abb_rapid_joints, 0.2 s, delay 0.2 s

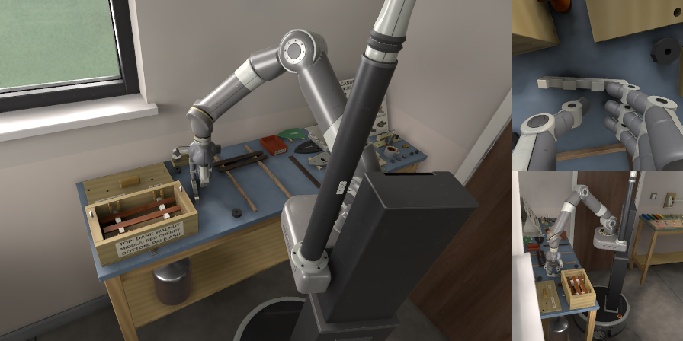R joints -31 42 22 101 -34 48 44, 436 410 39, 0 0 -100, 99 13 0, 22, tips 0 -24 176, 30 22 178, 0 22 178, -30 22 178. Torso joints 820. Base. Camera -500 416 866, 75 -17 -63, -13 -99 11
MoveAbsJ [-30.6,42.0,21.8,101.2,-34.4,47.6,44.1], vmax, fine, tool0;
g_MoveTo 22.2;
Set_thumb [0.0,-23.7,176.3];
Set_index [30.3,22.0,178.1];
Set_middle [0.0,21.8,178.2];
Set_ring [-30.3,21.7,178.1];
Set_torso [819.7];
Set_base [0.0,0.0,0.0];

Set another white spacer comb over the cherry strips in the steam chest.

MoveAbsJ [-31.9,39.6,21.1,100.9,-33.3,50.9,46.9], vmax, fine, tool0;
g_MoveTo 22.8;
Set_thumb [0.0,-23.8,176.2];
Set_index [30.3,22.3,178.8];
Set_middle [0.0,22.1,178.2];
Set_ring [-30.3,22.0,178.0];
